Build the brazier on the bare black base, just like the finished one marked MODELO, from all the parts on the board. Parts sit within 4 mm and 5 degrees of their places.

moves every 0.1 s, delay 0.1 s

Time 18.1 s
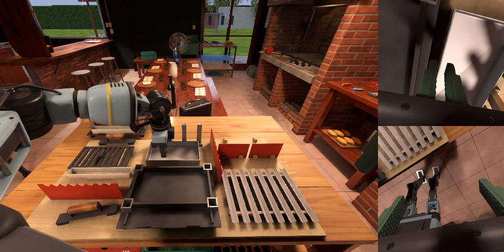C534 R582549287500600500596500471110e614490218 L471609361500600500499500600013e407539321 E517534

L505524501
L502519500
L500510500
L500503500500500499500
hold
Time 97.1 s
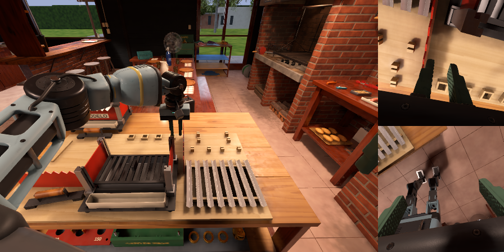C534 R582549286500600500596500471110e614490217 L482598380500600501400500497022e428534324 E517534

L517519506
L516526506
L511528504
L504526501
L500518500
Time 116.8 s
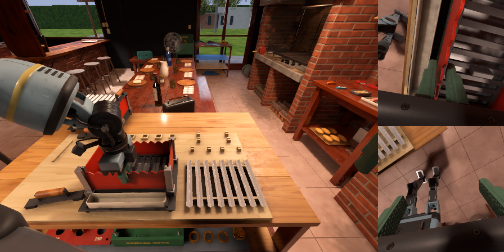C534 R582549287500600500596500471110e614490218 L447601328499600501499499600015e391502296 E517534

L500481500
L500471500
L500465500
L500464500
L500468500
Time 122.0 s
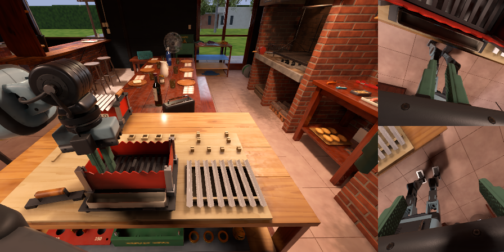C534 R582549287500600500596500471110e614489217 L445575315506600496599494513015e371546296 E517534

L504496501502507503500e507493507
L503497501502506503500e507493506
L502498500502505503500
L501498500501504502500
hold
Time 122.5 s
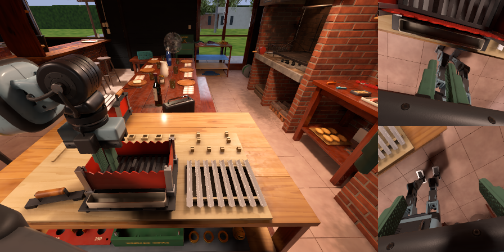C534 R582549287500600500596500471110e614490218 L447573315500600500600500501015e375543300 E517534

hold
hold
L508503505500500500510
L517505512
L526508519
L533511524e529500524
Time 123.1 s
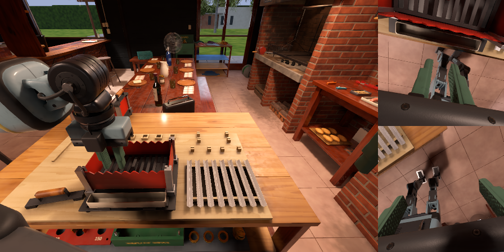C534 R582549287500600500596500471110e614490218 L451574317500600500600500500025e379543304 E517534

L537512527501500500500
L539512529
L540512529
L540513528
L540513529
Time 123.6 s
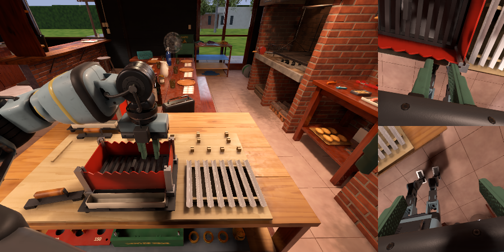C534 R582549286500600500596500471110e614489217 L473581333499600500600501500025e402545319 E517534

L539514529
L538518528
L535524525
L530532522
L524538518
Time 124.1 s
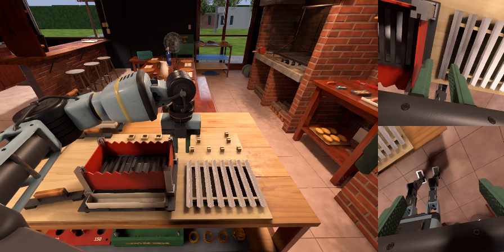C534 R582549286500600500596500471110e614489217 L491590346499600500600501500025e419548324 E517534

L516540513
L509538508
L504530504
L501520501
L500510500
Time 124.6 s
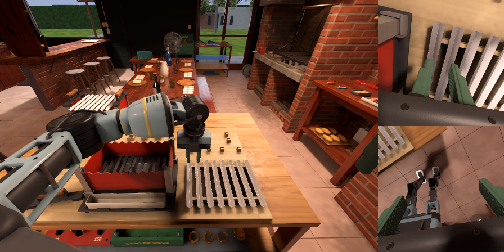C534 R582549286500600500596500471110e614490217 L499611352499600500600501500025e428558325 E517534

hold
hold
L497506492500499500500
L494511484
L492514478e486505497
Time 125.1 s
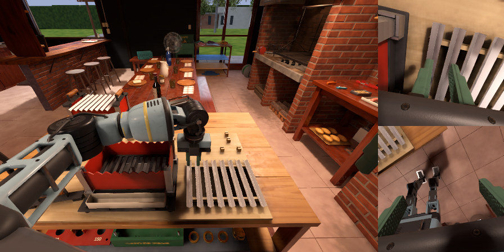C534 R582549286500600500596500471110e614490217 L499613351499600501600501501025e427559324 E517534

L492515476
L494517482
L497516490
L500510496
hold
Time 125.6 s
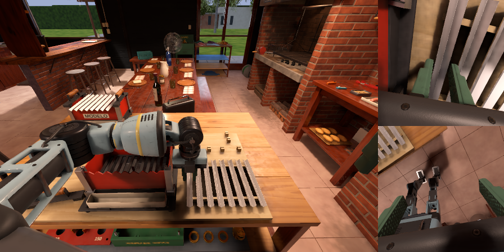C534 R582549287500600500596500471110e614490218 L496622342499600501600501501025e421563323 E517534

L500501500
L500500500500500500475
hold
hold
hold
hold
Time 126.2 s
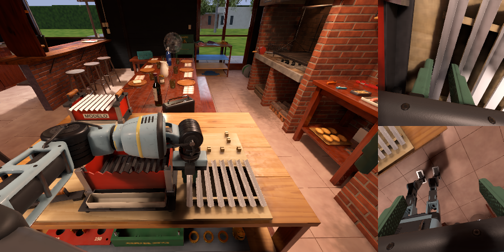C534 R582549287500600500596500471110e614490217 L496623342499600501600501501019e421563323 E517534

hold
L500498500
L500489500
L499478500
L498465500
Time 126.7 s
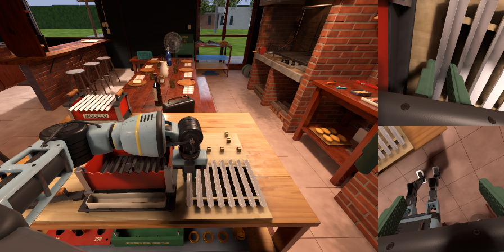C534 R582549287500600500596500471110e614490217 L496620341499600501600501501019e421563323 E517534

L496455500
L493449501
L489448500
L484450500
L479453500
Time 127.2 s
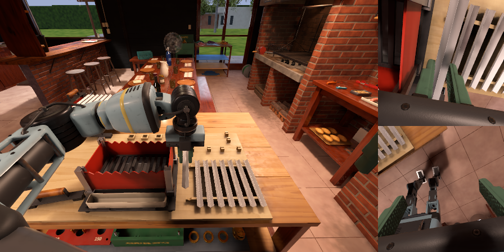C534 R582549287500600500596500471110e614490217 L491591342499600501600501501019e417549324 E517534

L471457500e477472493
L464462501e470470489
L458469501e465478486
L453478500e461483482
L450486500e459490479
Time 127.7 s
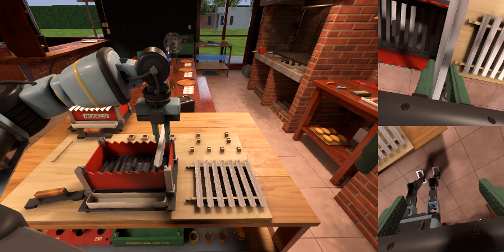C534 R582549287500600500596500471110e614490217 L470573342500600501600500501019e399536317 E517534

L448492501e459499477
L447500501e460506475
L447504501
L448508501
L449513501
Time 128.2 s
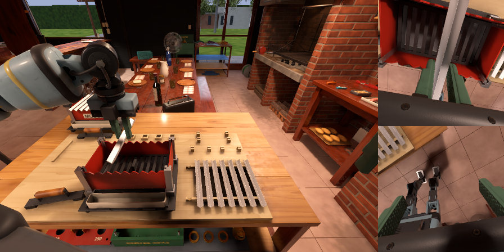C534 R582549287500600500596500471110e614490217 L444572342500600501600500501019e382538306 E517534

L454520501
L460527501
L473533500
L487533500
L496527500
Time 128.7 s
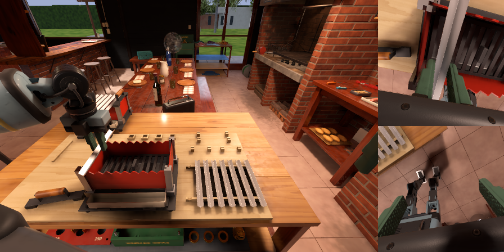C534 R582549287500600500596500471110e614490218 L423588342499600500600501501019e367545291 E517534

L500519501
L501509500
hold
L500500500
hold
L500500500500500500510
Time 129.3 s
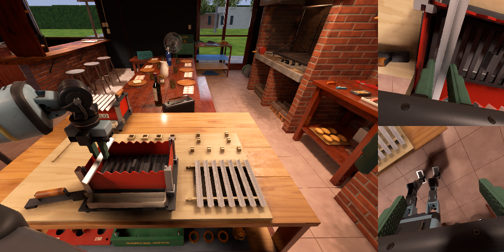C534 R582549287500600500596500471110e614490218 L423593342499600501600501501019e367547290 E517534

L500500500500500500505
hold
hold
L501498500
L504490501
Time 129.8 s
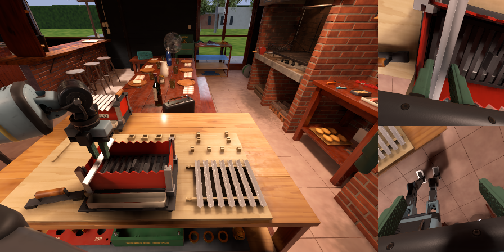C534 R582549287500600500596500471110e614490218 L423593342499600501600501501024e367547290 E517534

L510483502
L527486503e514492518
L544494505
L553498507
L555500507
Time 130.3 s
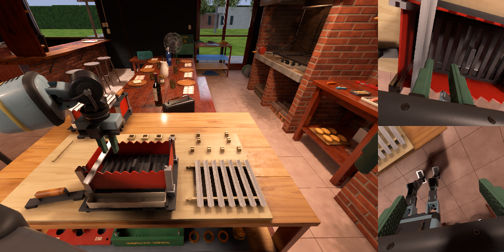C534 R582549287500600500596500471110e614490218 L437588344499600501600501501024e377544303 E517534

L555499507
L555499506e541494529
L555499506
L555499507
L555500507
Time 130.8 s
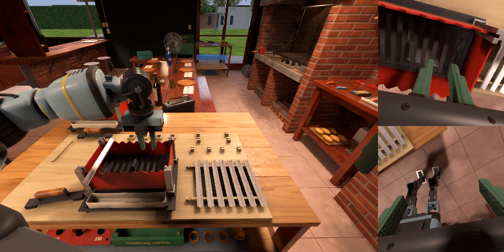C534 R582549287500600500596500471110e614489218 L465587348499600501600501501024e396542316 E517534

L554501507
L554505507
L552512507
L546523506
L539534505500500499500
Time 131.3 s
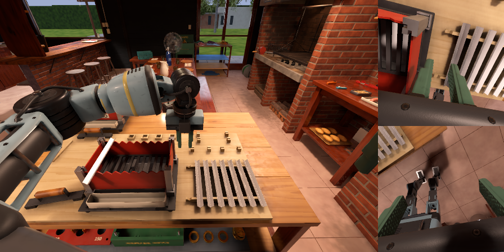C534 R582549287500600500596500471110e614489218 L495590352499600500600501501024e423542325 E517534

L527542504
L515543503
L506535501
L502523500e501508500
L500512500e500502500
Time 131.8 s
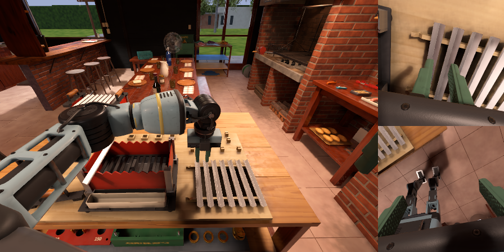C534 R582549287500600500596500471110e614490217 L508611353499600500600501501024e436552325 E517534

hold
hold
hold
hold
hold
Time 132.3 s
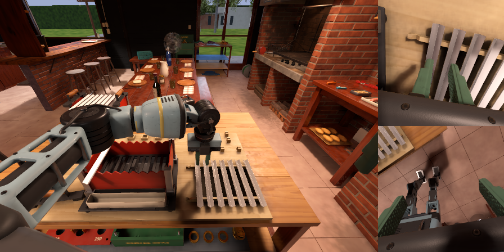C534 R582549287500600500596500471110e614490217 L508613353499600500600501501024e436553326 E517534

L497505492
L494511483
L492515477
L492515476
L494516483
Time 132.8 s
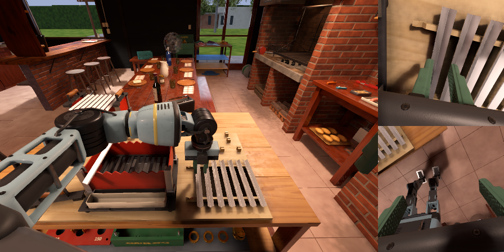C534 R582549287500600500596500471110e614490217 L505618346499600501600501501024e432555325 E517534

L497515491
L499510496
L500504499
hold
L500500500500500500476
hold
